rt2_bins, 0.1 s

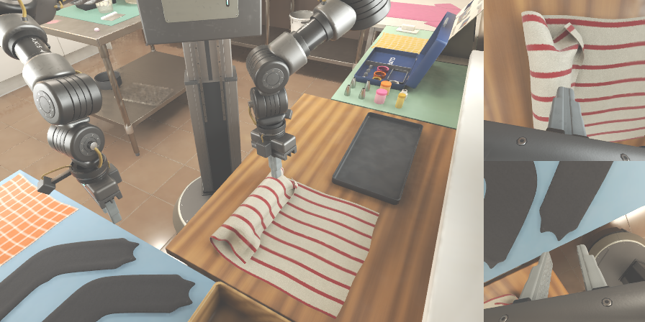R 617 -244 932, 0 0 -100, -79 -62 0, 34. L 513 157 906, 11 9 -99, 77 62 14, 0. Base. Camera 1119 27 1482, -76 5 -65, 10 99 -4

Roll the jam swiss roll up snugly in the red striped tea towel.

0 128 128 128 128 128 128 176 128 128 128 128 128 128 255 128 128 117
